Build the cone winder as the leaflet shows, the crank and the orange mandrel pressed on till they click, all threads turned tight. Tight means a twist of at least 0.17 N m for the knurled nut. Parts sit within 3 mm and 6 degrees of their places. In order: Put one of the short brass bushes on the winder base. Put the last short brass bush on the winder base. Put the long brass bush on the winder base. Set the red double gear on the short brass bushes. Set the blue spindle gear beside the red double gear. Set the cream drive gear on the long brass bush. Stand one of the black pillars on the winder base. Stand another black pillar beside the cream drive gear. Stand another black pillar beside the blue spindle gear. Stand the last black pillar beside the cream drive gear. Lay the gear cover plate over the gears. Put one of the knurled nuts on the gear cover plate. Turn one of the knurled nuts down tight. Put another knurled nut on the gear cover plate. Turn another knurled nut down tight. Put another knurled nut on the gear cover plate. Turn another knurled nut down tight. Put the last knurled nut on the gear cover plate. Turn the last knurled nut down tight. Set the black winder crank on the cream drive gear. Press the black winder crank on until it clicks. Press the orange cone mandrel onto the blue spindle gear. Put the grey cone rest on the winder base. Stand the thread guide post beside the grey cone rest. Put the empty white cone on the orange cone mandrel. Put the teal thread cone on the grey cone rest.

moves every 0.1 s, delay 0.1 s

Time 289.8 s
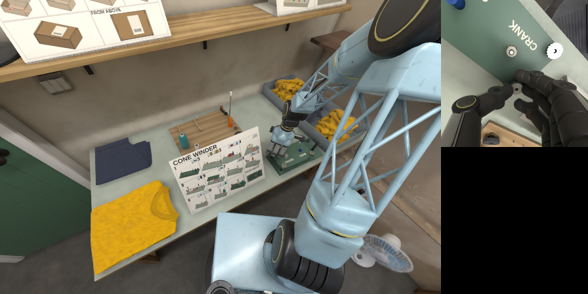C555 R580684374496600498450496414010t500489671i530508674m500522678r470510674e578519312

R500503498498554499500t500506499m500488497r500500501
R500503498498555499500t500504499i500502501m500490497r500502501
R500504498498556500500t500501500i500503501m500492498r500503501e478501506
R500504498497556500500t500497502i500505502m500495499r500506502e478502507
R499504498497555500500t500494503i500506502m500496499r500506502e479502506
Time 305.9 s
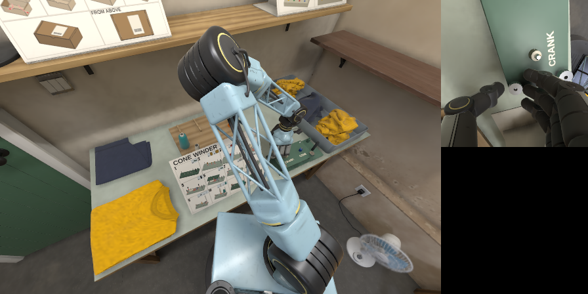C555 R579685374497600495515496401032t500470677i530524678m500525678r470524678e501547330

R499500500497485499500
R499501501497485499500i500499500m500499500r500499500e497503501
R499501501497485499500t500505500i500496500m500496500r500496500
R500502501497486499500t500506500i500494500m500495500r500495500
R500502500498489499500t500506500m500495500r500495500
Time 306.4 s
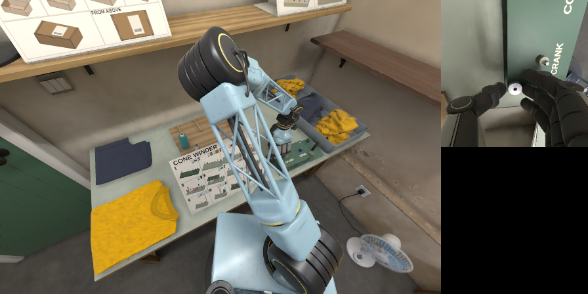C555 R579686374501599490540490409026t500474676i530523678m500524678r470523678e500548330

Rt500502500i500499500m500499500r500499500
Rt500508496i500496498m500495498r500497498
Rt500517492i500492497m500490496r500493497
Rt500521490i500490496m500487495r500490496
Rt500521491i500491497m500486495
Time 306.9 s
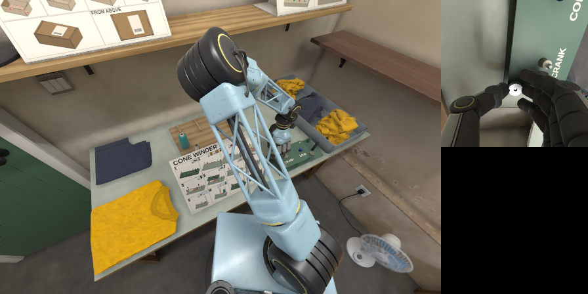C555 R579686374502599489546489412020t500480675i530516676m500523678r470516676e500548330

R501500499500502500500t500523489i500493497m500483494r500493497
R501500499500509500500t500524488i500495498m500481493r500495498
R502499498500516500500t500526488i500495499m500479493r500494499
R502499498499519500500i500496499m500478492
R502499498499520500500
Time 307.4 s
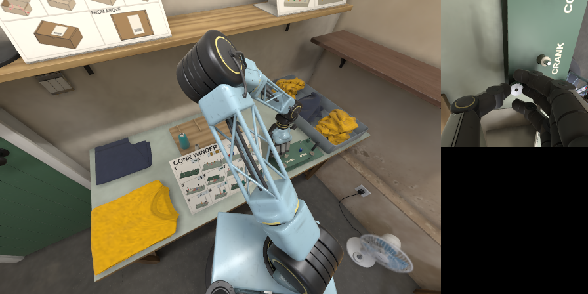C555 R579686374501599488533488406018t500482674i530506673m500523678r470506673e499549331

R503499498499520500500m500477492e495510507
R502499497500518500500t500523489i500499500
R502500497500511500500t500521490i500500501m500478492r500501500
R501500496500505500500t500519492i500501501m500478493
Rt500517493i500502501r500502501
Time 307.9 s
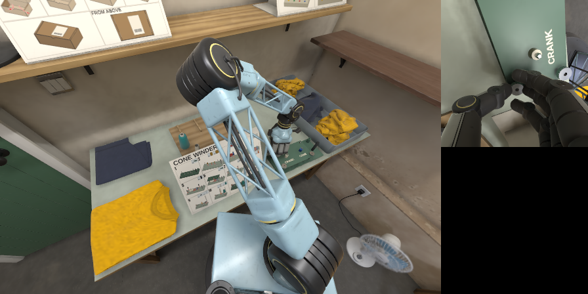C555 R579686375498599487508488401017t500484674i530504673m500524679r470504673e498553334

Rm500479493r500502501
R501500497t500512495m500486495
Rt500504499i500499500m500496499r500499500
Rt500500499i500499500m500501500
Ri500500499m500501500r500500499
Rt500500499i500501500m500502500
Ri500502500r500502500
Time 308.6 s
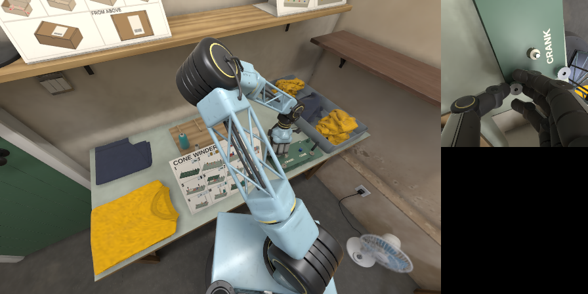C555 R579686375498599487507488401021t500480675i530505673m500524679r470505673e498553334

Rt500499500i500504501m500504500r500504501
Rt500494500i500513502m500506499r500513502
Rt500492500i500515503m500503499r500515503
Rt500491501i500514504r500514504
Rt500496501i500509503m500498500r500509503
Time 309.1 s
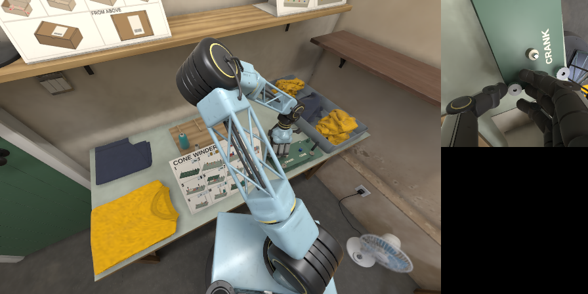C555 R579686374498599487506487401032t500474675i530518676m500529678r470518675e497553334

Rt500499501m500497500r500505502
R500498500i500503501m500497500r500503501
R500490500
R498484502500499500500
R490484508501495501500
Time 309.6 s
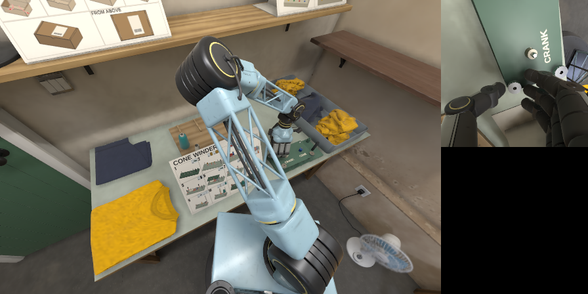C555 R579684374498599487506488401031t500472676i530525678m500526678r470525678e497553333

R481490516502490502500
R474495523503486503500
R472499526504483504500e499495493
R470502527504481505500e500496496
R470502527505481505500e503496498
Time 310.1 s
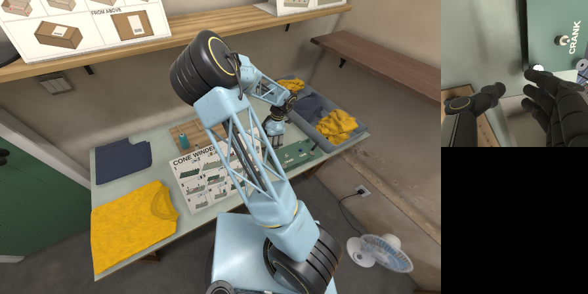C555 R568680384496600491529493404031t500472676i530525678m500526678r470525678e496548328

R470503527504481505500
R470503528504481506500
R470503528504481506500
R471503527504481506500
R471504527503481506500
